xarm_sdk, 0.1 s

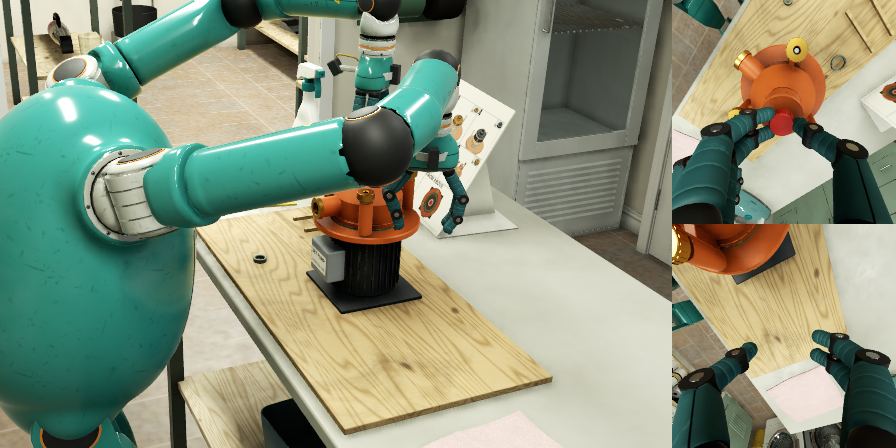R 461 -234 225, 0 -1 -100, 93 -36 0, 59, tips 0 -39 145, 12 38 147, -12 37 147. L 463 -45 295, 0 -1 -100, 76 65 0, 17, tips 0 17 144, 12 -18 146, -12 -17 146. Base. Camera -228 -1359 813, 39 82 -42, 91 -42 4
right.set_servo_cartesian([461.0, -234.5, 224.5, -180.0, 0.3, 69.0])
right.set_gripper_position(400)
right.move_thumb(0.0, -38.6, 145.4)
right.move_index(11.5, 38.4, 146.8)
right.move_middle(-11.5, 37.4, 146.8)
left.set_servo_cartesian([462.6, -44.6, 295.4, -179.8, 0.3, 130.9])
left.set_gripper_position(115)
left.move_thumb(0.0, 17.0, 144.4)
left.move_index(11.5, -17.6, 146.1)
left.move_middle(-11.5, -16.6, 146.1)
base.move(0.0, 0.0, 0.0)

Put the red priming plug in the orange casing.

right.set_servo_cartesian([461.3, -234.8, 224.7, -180.0, 0.3, 69.0])
right.set_gripper_position(404)
right.move_thumb(0.0, -38.2, 145.0)
right.move_index(11.5, 38.9, 146.3)
right.move_middle(-11.5, 37.8, 146.8)
left.set_servo_cartesian([462.9, -45.9, 294.4, -180.2, 0.1, 101.4])
left.set_gripper_position(14)
left.move_thumb(0.0, -12.6, 128.5)
left.move_index(11.5, 9.2, 133.4)
left.move_middle(-11.5, 7.8, 135.2)
